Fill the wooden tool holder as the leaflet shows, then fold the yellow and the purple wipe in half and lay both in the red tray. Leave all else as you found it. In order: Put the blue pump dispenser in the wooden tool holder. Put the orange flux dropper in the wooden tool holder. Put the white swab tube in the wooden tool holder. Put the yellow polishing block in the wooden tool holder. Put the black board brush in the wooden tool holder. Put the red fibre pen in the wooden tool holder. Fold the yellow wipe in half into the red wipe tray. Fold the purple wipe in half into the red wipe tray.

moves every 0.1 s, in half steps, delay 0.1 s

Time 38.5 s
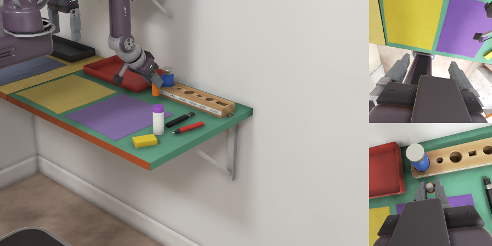C526 R480678682542577548574501433022e450564647 L411634671500600500575500433094e375517669

R595476455499520502500
R599486455498520499500
R600490459499520497500
R599494466500518496500
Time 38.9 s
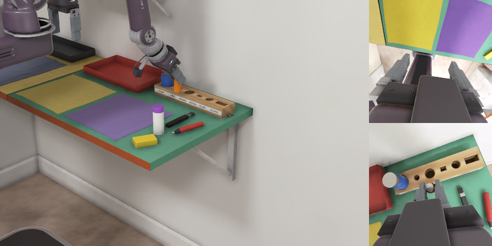C526 R502672673547579540563502423022e458560639 L411634671500600500575500433094e375517669

R596500473500514496500
R574506487500508496500
R551508499500506496500
R525504503500502496500
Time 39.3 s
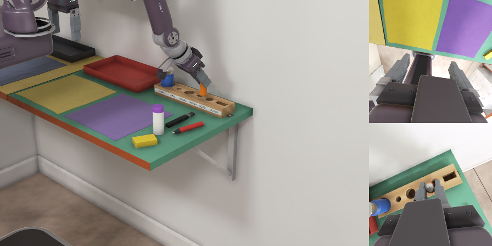C526 R521672668552578536556501417022e465565634 L411634671500600500575500433094e375517669

hold
R499496502
hold
hold
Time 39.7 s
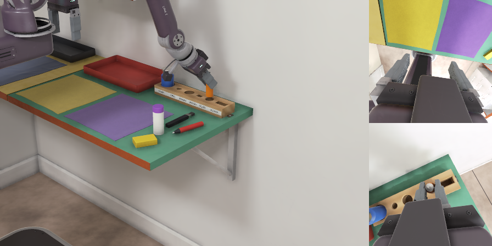C526 R525673669554577535555500416022e466567634 L411634671500600500575500433094e375517669

R497502501
R497506503
R497508503
R497508501
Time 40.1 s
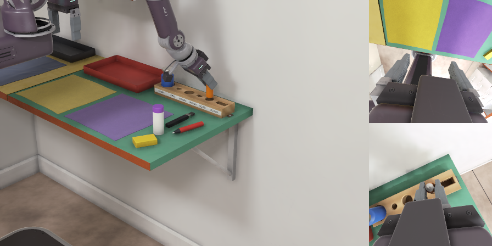C526 R525674669554577535555500416022e466568634 L411634671500600500575500433094e375517669

R498510499
R498508499
R496508498
R496510500
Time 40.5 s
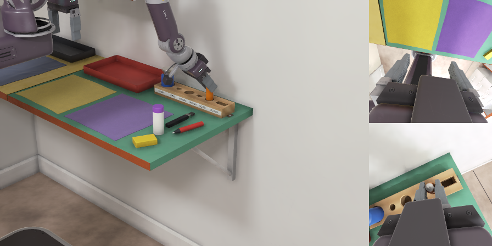C526 R525676669554577535555500416022e466570635 L411634671500600500575500433094e375517669

R496510500
R497508501
R498508499
R498508499
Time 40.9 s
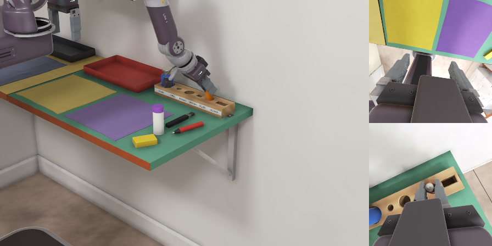C526 R525679669554577535555500416022e466572635 L411634671500600500575500433094e375517669

R498508499
R497508501
R496510500
R496508498
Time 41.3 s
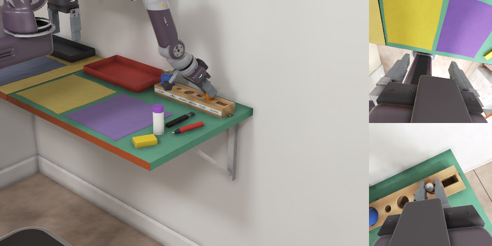C526 R525681669554577535555500416022e467575635 L411634671500600500575500433094e375517669

R498502499
hold
hold
R498500499500500500511
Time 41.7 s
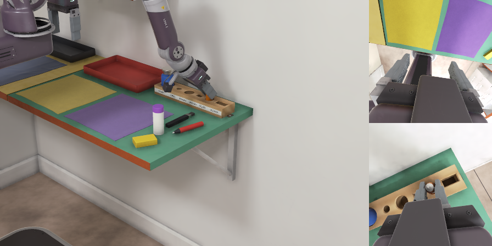C526 R525682669554577535555500416022e467576635 L411634671500600500575500433094e375517669

hold
hold
hold
R489488495
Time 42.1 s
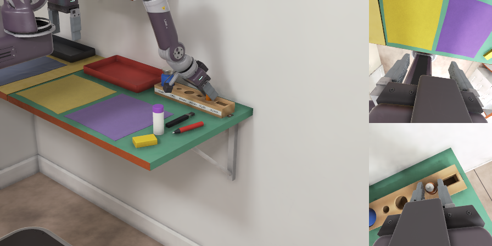C526 R525683669554577535555500416033e467576635 L411634671500600500575500433094e375517669

R477470487
R469454482
R462446478
R455446469496494498523
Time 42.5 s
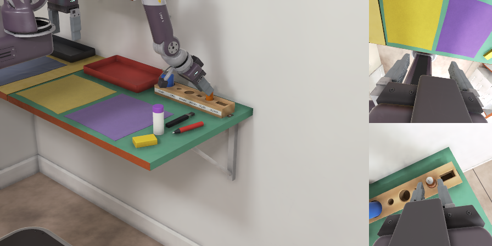C526 R521676666554576535555500416033e466570634 L411634671500600500575500433094e375517669

R447450452492484499500
R438458437489478500500
R432470428489476500500
R430478422491478500500
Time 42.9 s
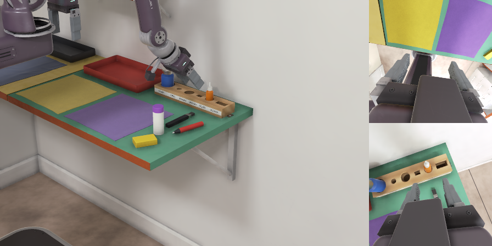C526 R509667655551578537564495423056e462557627 L411634671500600500575500433094e375517669

R428484417494480504500
R428488417498484505500
R426492416500490504500
R429498420505494502500e501494419
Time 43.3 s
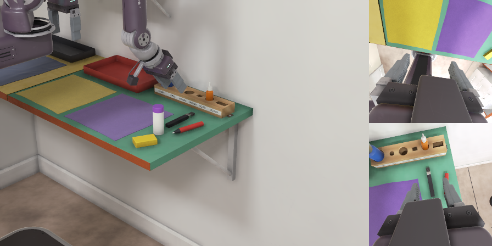C526 R495664637544580540573494432056e460549614 L411634671500600500575500433094e375517669

R431502420508498501500e502506409 Le500498500
R442510430510500502500
R458518452511500500500
R475518473507500499500
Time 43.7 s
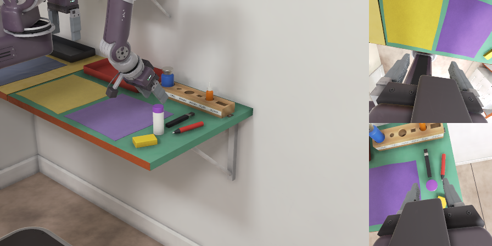C526 R483665623543578545575498433056e460550596 L411634671500600500575500433094e376517669

R488510488
hold
hold
hold
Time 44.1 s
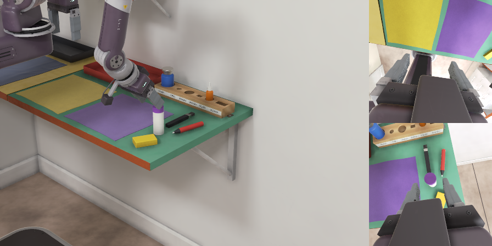C526 R480667619543577548575500433056e460554589 L411634671500600500575500433094e376517669

R508516510
R517532521
R518536523502500501500
R517530521
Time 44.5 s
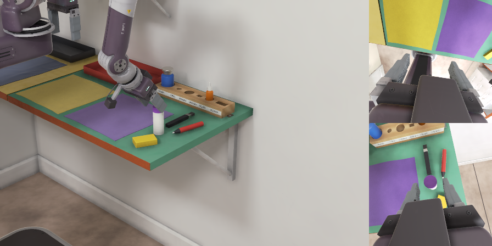C526 R483672622543577548575500433056e462558592 L411634671500600500575500433094e376517669

R512522517
R506514511
R502506505
hold
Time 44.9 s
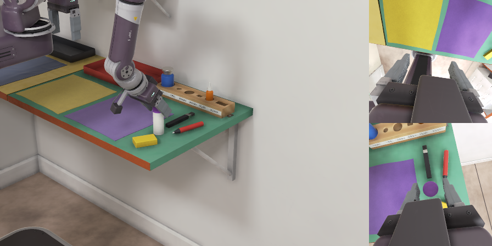C526 R486677625542577548574501433056e465563595 L411634671500600500575500433094e376517669

hold
R498498499500500500460
R497498501500500500460
R497498501500500500465
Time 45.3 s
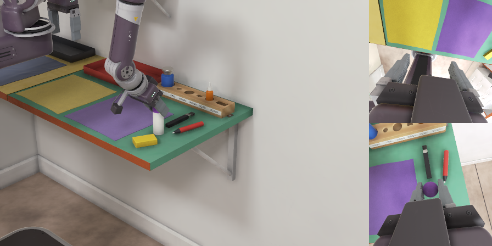C526 R486677625542577548574501433032e465563596 L411634671500600500575500433094e376517669

hold
R497494501
R498474504500498500500
R503452512500496500500
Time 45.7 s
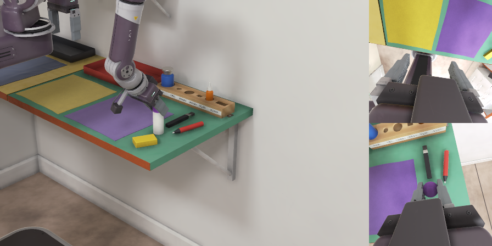C526 R486676625542577548575501433031e465563596 L411634671500600500575500433094e376517669

R513448543501490503500
R525454577501484503500
R531466597501480503500
R536476604501480503500
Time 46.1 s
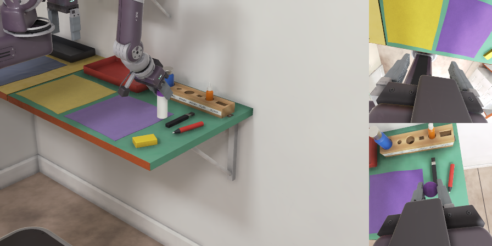C526 R489666636537578551580502440031e464553604 L411634671500600500575500433094e376517669

R538484605502482501500
R539488608501484498500
R540492606501488498500
R539494603501490498500
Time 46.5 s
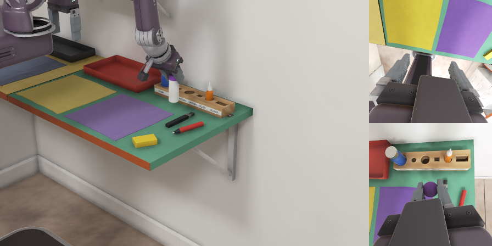C526 R497664659530578555587502450031e464551620 L411634671500600500575500433094e376517669

R542498602502492496500
R542504596
R535508573502498496500
R525506551502498495500
